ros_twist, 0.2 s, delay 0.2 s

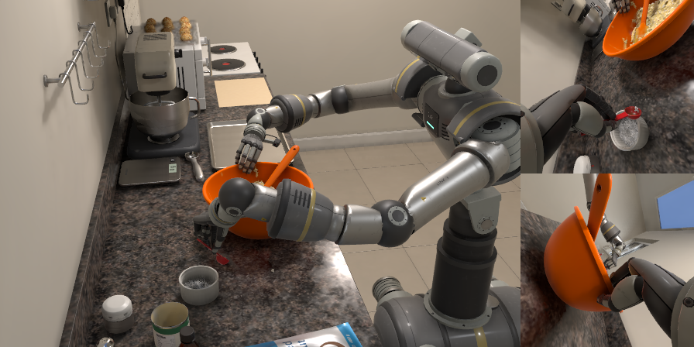R 634 -161 1019, 44 56 -71, -11 81 57, 0, tips 13 29 104, 17 41 105, 4 43 105, -10 46 103, -23 39 91. L 753 227 1037, 17 4 -98, -36 93 -3, 3, tips 13 -31 104, 19 -44 104, 5 -50 105, -9 -36 47, -18 -35 43. Camera 766 1288 1769, -10 -88 -46, -99 13 -3

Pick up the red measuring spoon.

right_twist: {linear: {x: 0.000, y: 0.000, z: 0.000}, angular: {x: 0.00, y: 0.00, z: 0.00}}
right_gripper: {position: 0.000}
right_thumb: {thumb_x: 0.000, thumb_y: 0.000, thumb_z: 0.000}
right_index: {index_x: 0.000, index_y: 0.000, index_z: 0.000}
right_middle: {middle_x: 0.000, middle_y: 0.000, middle_z: 0.000}
right_ring: {ring_x: 0.000, ring_y: 0.000, ring_z: 0.000}
right_little: {little_x: 0.000, little_y: 0.000, little_z: 0.000}
left_twist: {linear: {x: -0.103, y: -0.012, z: -0.026}, angular: {x: -0.45, y: 0.54, z: 0.04}}
left_gripper: {position: 0.000}
left_thumb: {thumb_x: 0.000, thumb_y: 0.000, thumb_z: 0.000}
left_index: {index_x: 0.000, index_y: 0.000, index_z: 0.000}
left_middle: {middle_x: 0.000, middle_y: 0.000, middle_z: 0.000}
left_ring: {ring_x: 0.000, ring_y: 0.000, ring_z: 0.000}
left_little: {little_x: 0.000, little_y: 0.000, little_z: 0.000}
